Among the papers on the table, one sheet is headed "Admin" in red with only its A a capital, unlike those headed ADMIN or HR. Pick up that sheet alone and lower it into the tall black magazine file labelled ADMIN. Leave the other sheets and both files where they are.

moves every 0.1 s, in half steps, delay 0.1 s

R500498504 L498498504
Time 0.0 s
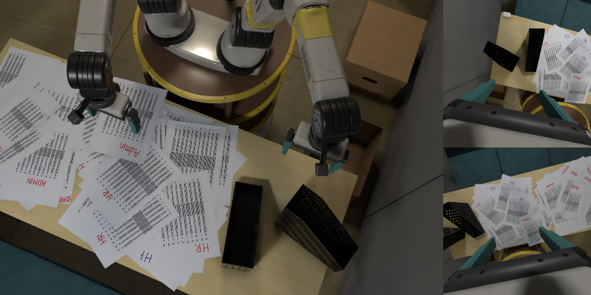C571 R435783363500600500408500540110e441723451 L555777335500600500408500540110e542722421

L490502506
L475508513498502498495
R498500502 L455516520496502494500
L437524527496502492491
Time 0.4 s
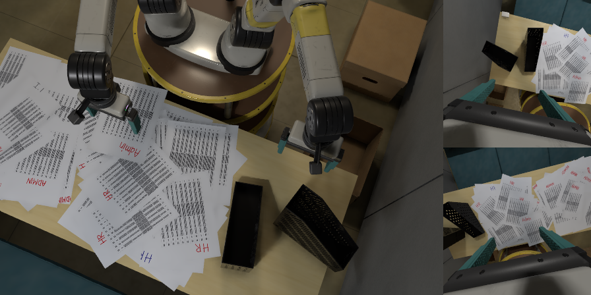C571 R435783363500600500408500540110e441723451 L552779336501600499409501540110e542721423

L423530533494504492500
L415534537494504492495
R500498504 L412536542494504490500
L410538542494504490497
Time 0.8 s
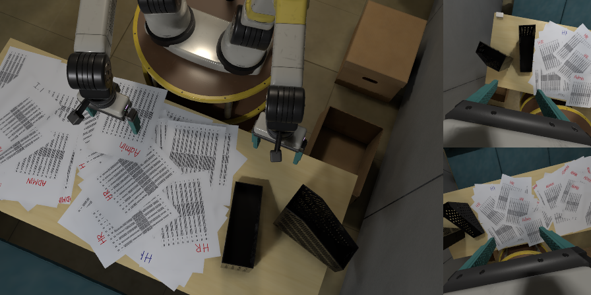C571 R435783363500600500408500540110e440723450 L535786343508600495410509542096e540719434

L410538544494506490500
L412540546494506490496
L414540546494504492500
L416540545494504492496
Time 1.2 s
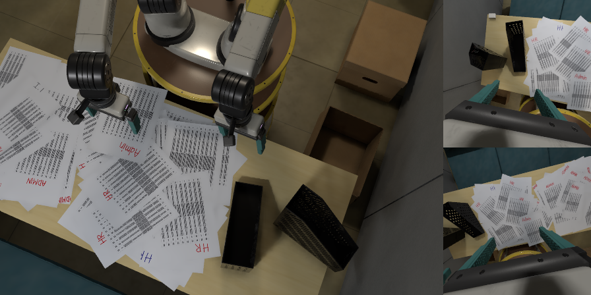C571 R435783363500600500408500540110e441723450 L515795353516598489413519545089e539717440

L416542547492504490500
L416542549492504490497
L418542549494506490500
L420544549494506490497
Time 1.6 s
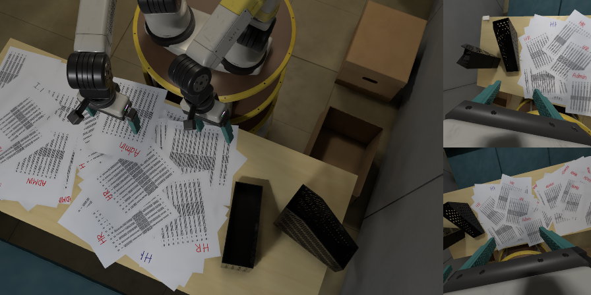C571 R435783363500600500408500540110e441723450 L497805363523596483416528546082e537717440

L420544551494504490500
L420544553494504490497
L422546555494506492500
L424548555494506492497
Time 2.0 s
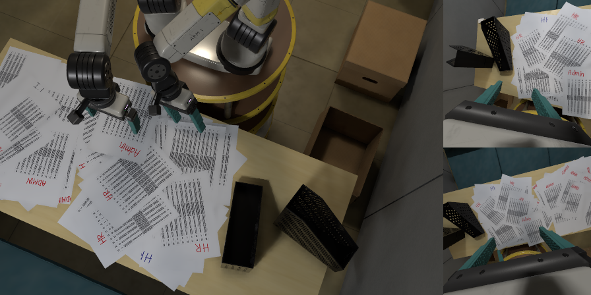C571 R435783363500600500408500540110e441723450 L479815374530593477420537548076e529718433

L424546555494504490500
L424546557494504490500
L426548557494506490500
L428550557492506490495
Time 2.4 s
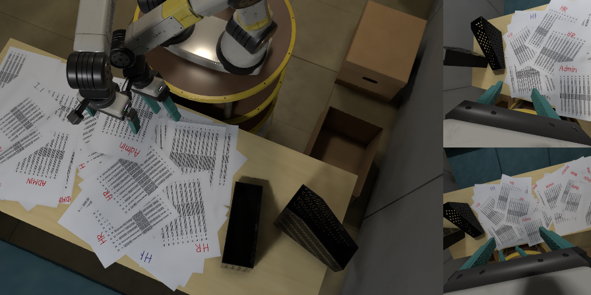C571 R435783363500600500408500540110e441723450 L462825386536589471425546548073e515721424

L428550559492506490500
L430550561494504488500
L432550561494504490500
L434552561492506490496
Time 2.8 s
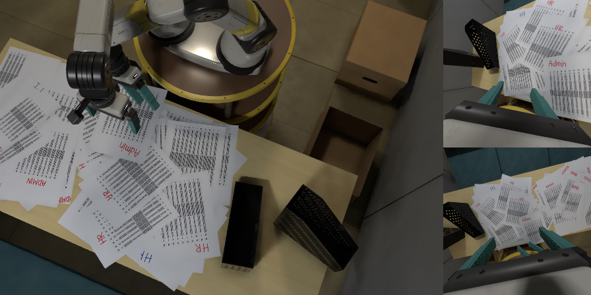C571 R435783363500600500408500540110e441723450 L446837398542583464432555548068e493728419

L436552561492506490500e396560506
L436554563494506488500
L438556563494506488500
L440556562492506490497
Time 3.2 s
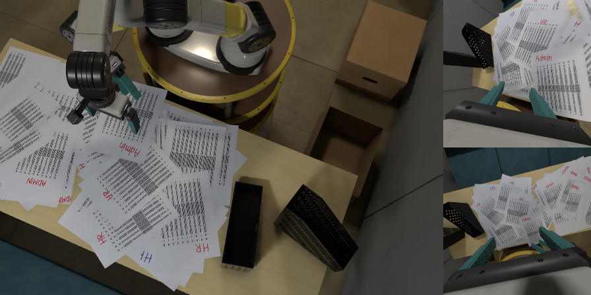C571 R435783363500600500408500540110e441723450 L432849412548577458439564547064e470741421

L442558562492506490500
L445560564492506488500
L449562564492506488500
L455564564492506488500e430596557
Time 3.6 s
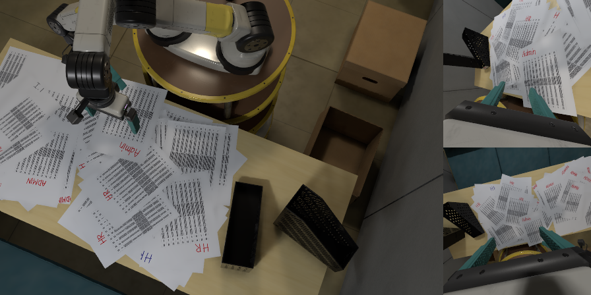C571 R435783363500600500408500540110e441723450 L419862426553569451447572545061e449758432

L462564558492506488500e440596554
L472564551492508488497e452592556
L483556537492506490500
L497544522494504492500
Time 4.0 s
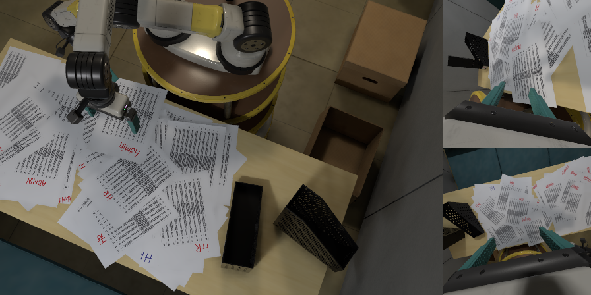C571 R435783363500600500408500540110e441723450 L411876438557560444457580542061e436779445

L502528510496504496500
hold
hold
hold
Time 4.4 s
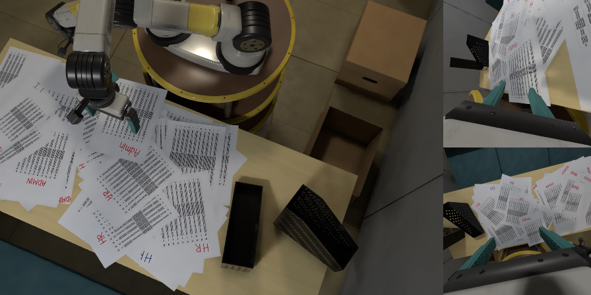C571 R435783363500600500408500540110e441723450 L411881440557557441460582540058e433787450

hold
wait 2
L504498502
hold
L504498502
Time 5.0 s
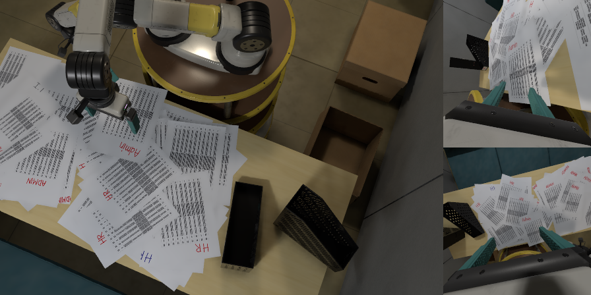C571 R435783363500600500408500540110e441723450 L411881440557557441460582541058e433787450

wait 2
L504512498
L504524498
L504532498
L504534498
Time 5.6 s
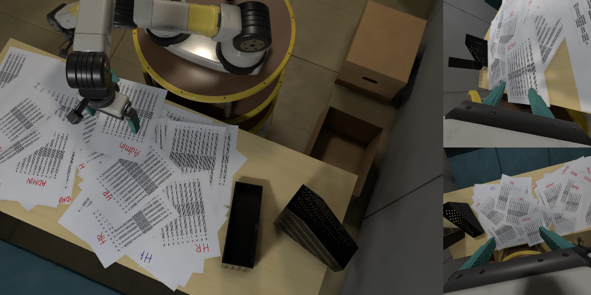C571 R435783363500600500408500540110e441723450 L411884440557557441460582541058e432788450

L504534498
L504528500
L504520502
L500514502
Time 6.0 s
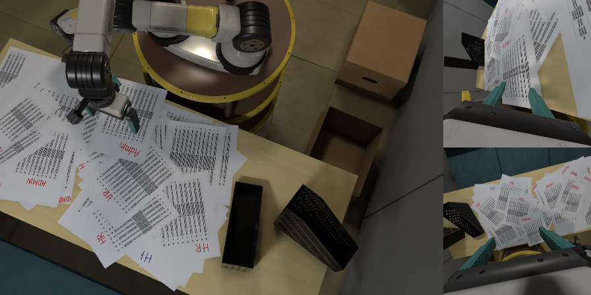C571 R435783363500600500408500540110e441723450 L411891439557557441460582541058e431793450

L492508506500498500500
L486506513500496500500
L477506521502494502500
L469506527502492502500e495542514
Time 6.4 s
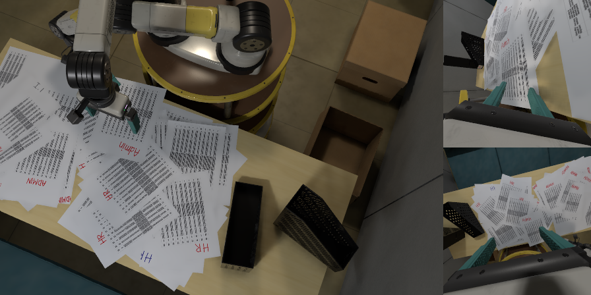C571 R435783363500600500408500540110e441723450 L410892440559556442460583539056e430797452

L471506527500494502500e494546512
L479504521500496502500e496536508
L495494516e500510500
L511482516e502486488
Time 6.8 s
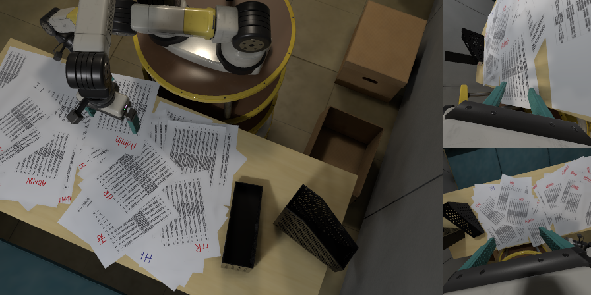C571 R435783363500600500408500540110e441723450 L404892445561557445458582537057e429805455

L529478523
L545484532
L554492538e504472490
L556500540e504482490
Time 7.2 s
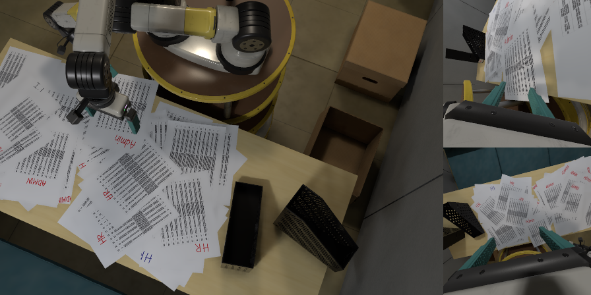C571 R435783363500600500408500540110e441723450 L409889450561557445457582538058e430799453

L547506534e502490496
L535504527e500498494
L521502515
hold
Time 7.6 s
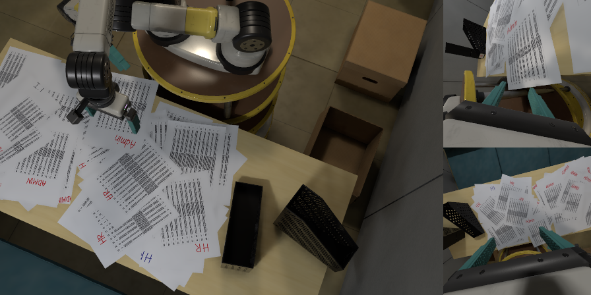C571 R435783363500600500408500540110e441723450 L419890457561557445457582538058e431796452

hold
hold
L504514500
L508528496
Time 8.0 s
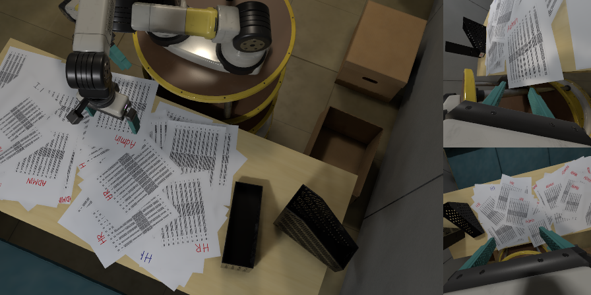C571 R435783363500600500408500540110e441723450 L420890458561557445457582538058e431796452

L514540487
L521544479
L525540473
L525530471
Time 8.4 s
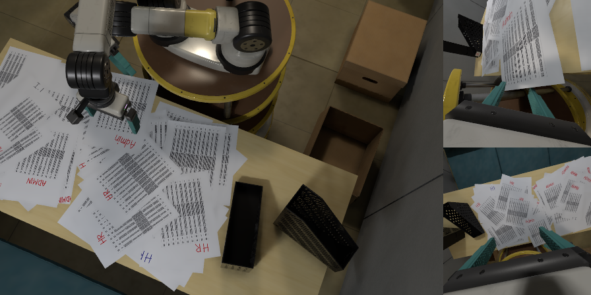C571 R435783363500600500408500540110e441723450 L423899454561557445457582538058e430800451

L525522475e501506472
L523516479
L519510483
L516502489
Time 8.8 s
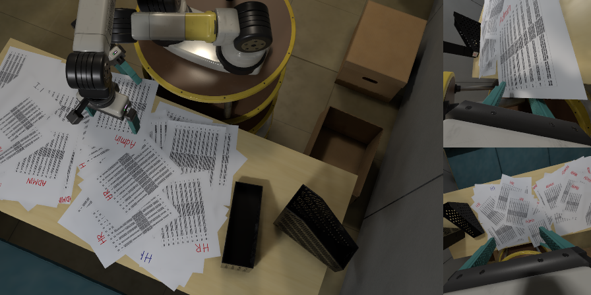C571 R435783363500600500408500540110e441723450 L428904449561557445457582538058e430801446

L508484494
L504464498
L502450502
L502448502
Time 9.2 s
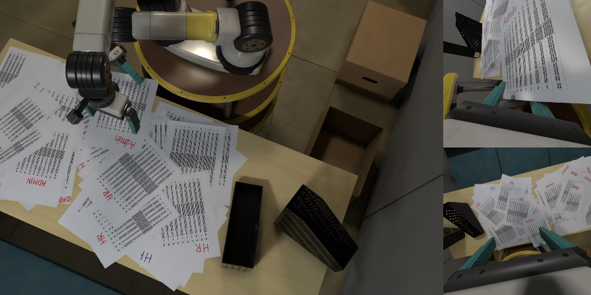C571 R435783363500600500408500540110e441723450 L429899447561557445457582538058e431797444

L500466500
hold
hold
L502500502500500500460
L502500502500500500460
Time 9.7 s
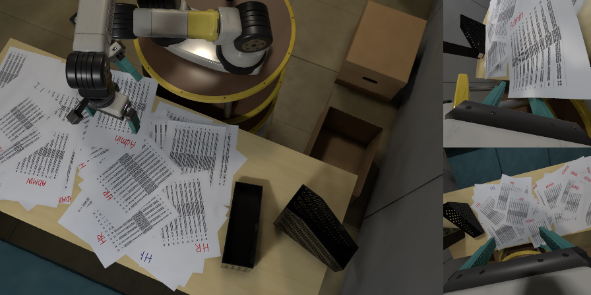C571 R435783363500600500408500540110e441723450 L429894447561557445457582538058e432792443

L504498502500500500460
hold
hold
L500500500500500500461
hold
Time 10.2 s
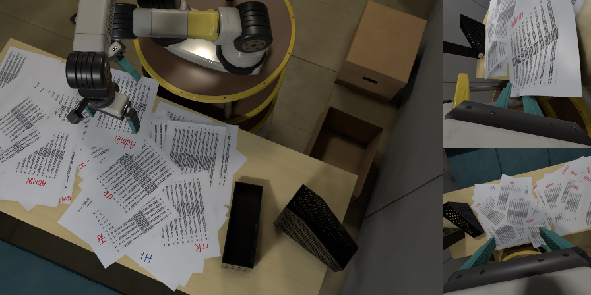C571 R435783363500600500408500540110e441723450 L429894448561557445457582538018e432792443

hold
hold
hold
hold
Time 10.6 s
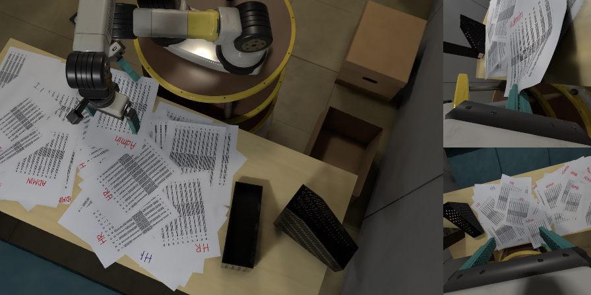C571 R435783363500600500408500540110e441723450 L429894447561557445457582538002e432792443

hold
hold
hold
hold
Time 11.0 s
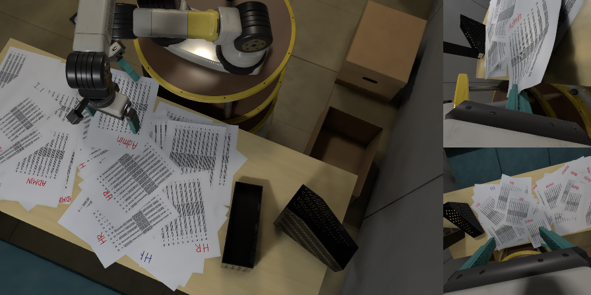C571 R435783363500600500408500540110e441723450 L429894447561557445457582538002e432792443

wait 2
R486498507500502500500 L498480498e504490490
R468498511500504500500 L494460494502500502500e507474484
R449500518500506500500 L488438490504502502500e515454479
R435500525500508500500 L487422484504504502500e521442479
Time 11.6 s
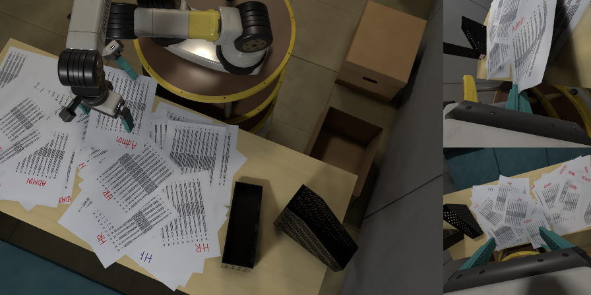C571 R430783364500600500409500541110e440723451 L427888446560558446457581539002e433789442

R421498531500510500500 L491406476504504502500e529430473
R411498538500512502500 L493398472504504502500e537426468
R410498542500512502500 L499396466506506502500e543424466
R410498546500512500500 L505396464506508502500e549424466
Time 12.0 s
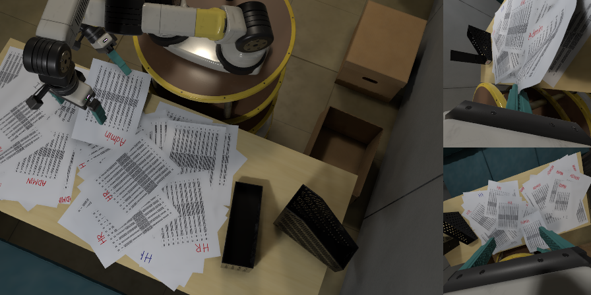C571 R411783371500600500413500549110e436722455 L425868441557562446457579544002e439774436

R412498550500514500500 L510398460506508502500
R414500552500514502500 L514400457506508500500
R416500553500512502500 L520400457506508500500e566420489
R416498557500512500500 L524402457506508500500e572420493
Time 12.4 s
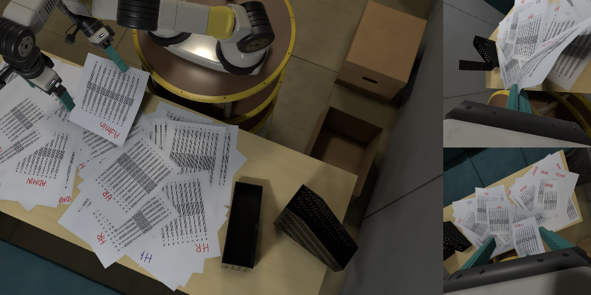C571 R391783382500600500418500557110e432722460 L427845432553565446459576551002e451756429

R418496561500512500500 L528404455506510500500e575430485
R422498561500512502500 L534408453506510500500e579440479
R428500561500512502500 L540408452506510500500e583442481
R436498559500510502500 L544410452506510500500e586446487
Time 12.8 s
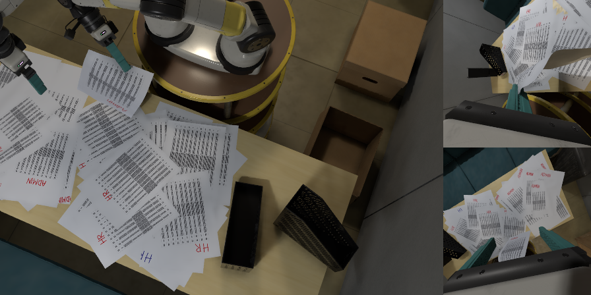C571 R373783395500600500423500564110e428722464 L433825421548569446463572558002e469740426

R448498552500508502500 L548412452504510498500e590450492
R458498544500508500500 L554416452504512498500e592454498
R469498533500506500500 L558418454504512498500
R481498523 L562420453504510496500
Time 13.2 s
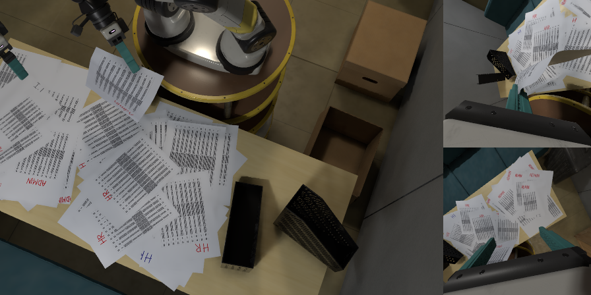C571 R361783406501600500428501569110e426722466 L444806410544571444468570564002e490728424

R491498514500502502500 L566424455504510496500
L570428455504510496500
L576430455502512496500
L578434455500512496500
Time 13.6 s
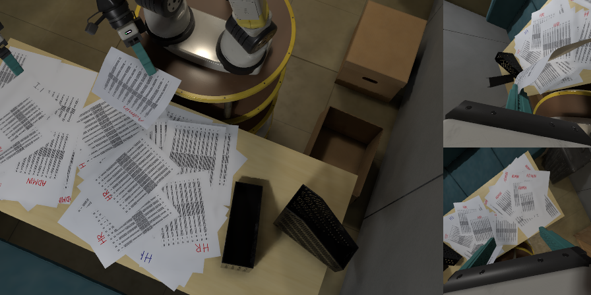C571 R359783408500600500429500570110e425722467 L458790400541571443476569569002e512720430

L582438455500512494500
L582440455500510494500
L586444454500510494500
L588446454500512494500
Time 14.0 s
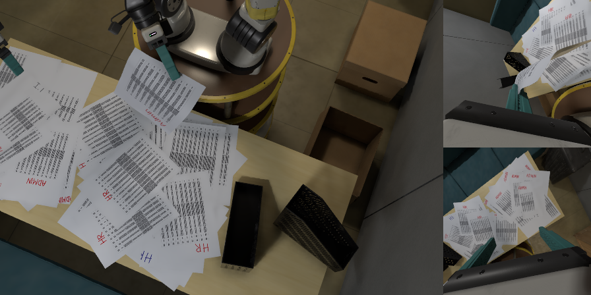C571 R359783408500600500428500570110e425722467 L476776390539570440484569571002e533716445

L590450452498512494500
L590454450496512494500
L590458450496510492500
L592462450496510492500e530516559
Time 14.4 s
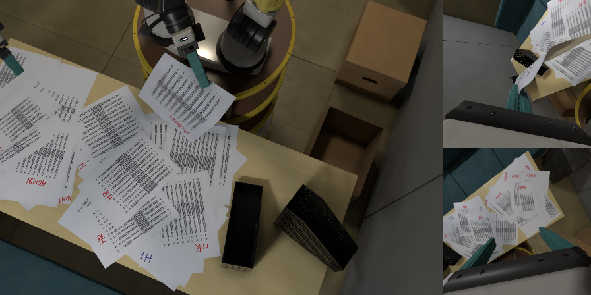C571 R359783408500600500428500570110e425722467 L495766378536568436494570571002e547718462

L594466448496510492500
L594470446494510492500
L592472444494510492500
L592476442494510490500
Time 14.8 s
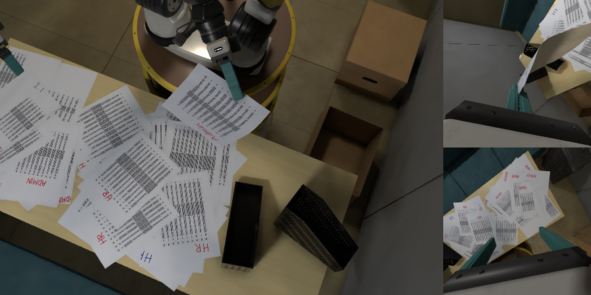C571 R359783408500600500428500570110e425722467 L515759366535564431503572569002e553722474

L592478440492510490500
L592482440492510492500
L592484438492510492500
L592486436490510490500
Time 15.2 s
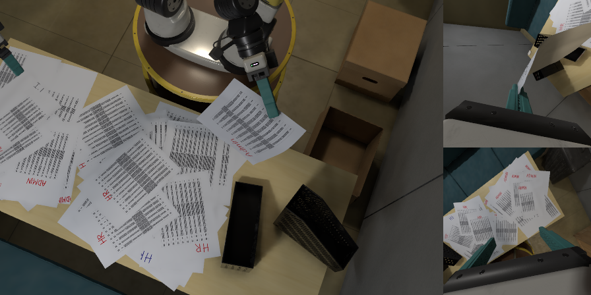C571 R359783408500600500428500570110e425722467 L535755353534558426513575565002e557724478

L592488436490510490500
L590492436490508492500
L589494434490508492500
L587496434490508490500
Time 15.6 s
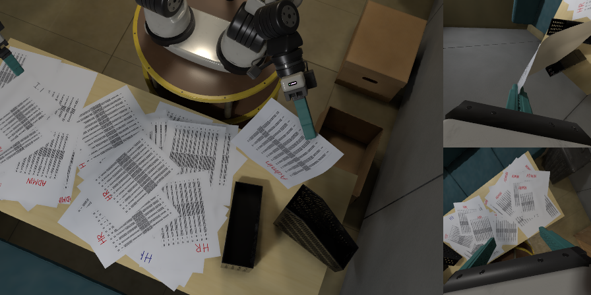C571 R359783408500600500428500570110e425722467 L555753339532551420522578559002e559724478

L587498432490506492500
L585500433490506492500
L583500435492506492500
L578500439492506494500
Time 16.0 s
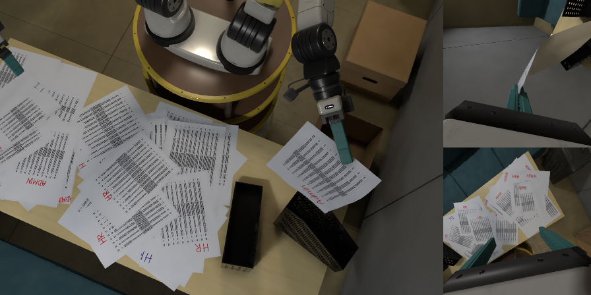C571 R359783408500600500428500570110e425722467 L574753324531544416529580552002e558722471

L564502447492504496500
L552502456492502496500
L539500466494502496500
L527500477
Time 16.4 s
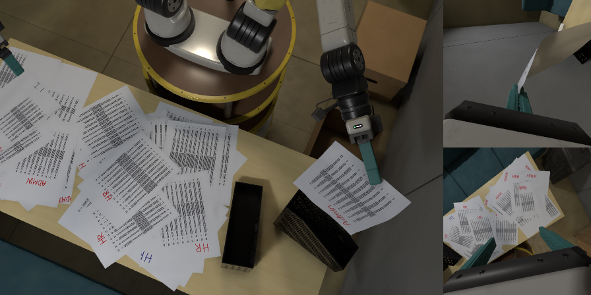C571 R359783408500600500428500570110e425722467 L588753313530539413533581547002e556721460

L514500487498500498500
L504500498
L500498502498500500500
hold
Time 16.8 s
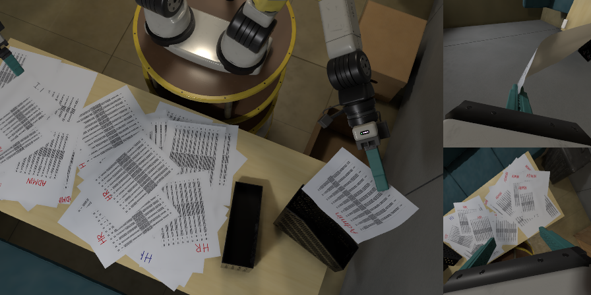C571 R359783408500600500428500570110e425722467 L591753310530537412534582546002e555720457

hold
hold
hold
hold
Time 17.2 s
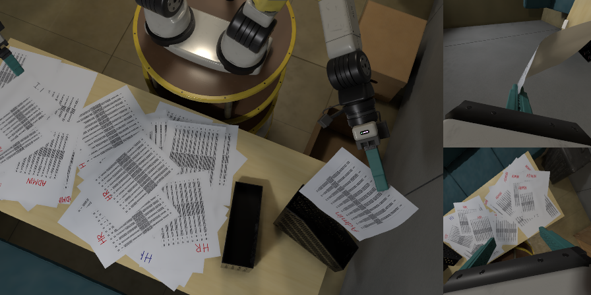C571 R360783408500600500428500570110e425722467 L590753310530537412534582546002e555720457

R502498504 L498500504
hold
hold
R500500502
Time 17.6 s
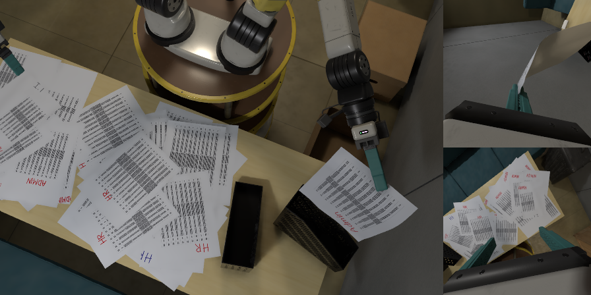C571 R360783408500600500428500570110e425722467 L590753310530537412534582546002e555720457

hold
hold
L504504498502500498500
L506514494504500496500
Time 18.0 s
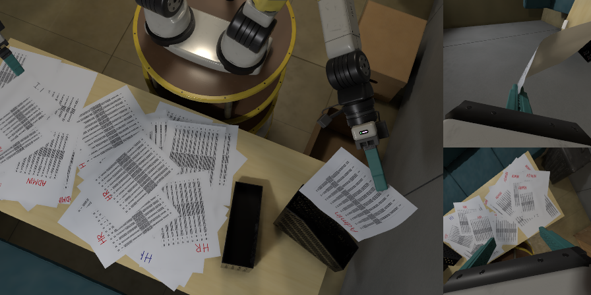C571 R360783408500600500428500570110e425722467 L590754310530537412534582546002e555720457

L508526488506500496500
L511538484508498494500
L507550484510498490500
L503562486513496485500
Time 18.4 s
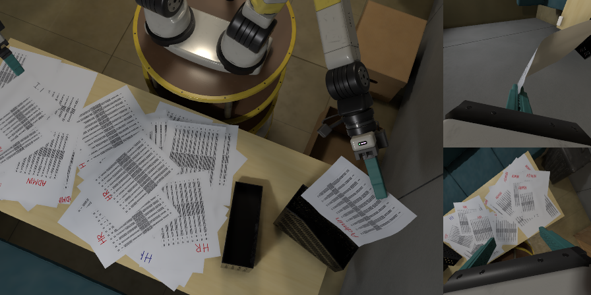C571 R360783408500600500428500570110e425722467 L592761306532540414538578551002e553719451

L500576490515496483500
L496586492517494483500
L494590494517496481500
L494592494519496481500
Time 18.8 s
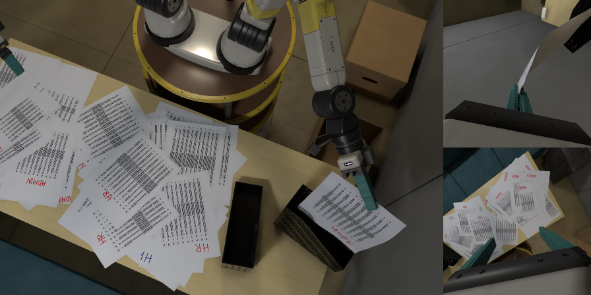C571 R360783408500600500428500570110e425722467 L591778304540546421545566561002e546718441

L492592496519498481500
L492592496517500479500
L490590496517502479500
L486590495519504479500e461518428
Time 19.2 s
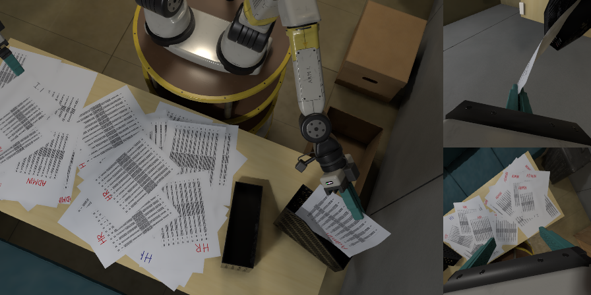C571 R360783408500600500428500570110e425722467 L589799302548550428553549569002e540720427

L484584495519504479500
L482574495517504477500
L484564497513504481500
L486556497511502486500
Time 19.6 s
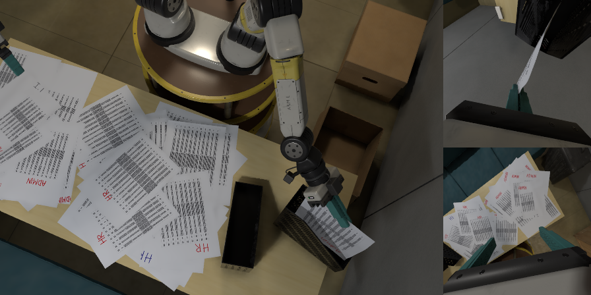C571 R360783408500600500428500570110e425722467 L586817300554551433562530572002e532724413

L490548498510502490500
L492540498506502492500
L498530500
L500522500502500498500
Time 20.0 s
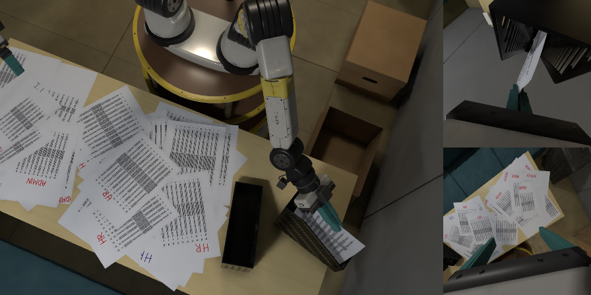C571 R360783408500600500428500570110e425722467 L583827299557550435565521573002e528729404

L500512502
hold
hold
hold
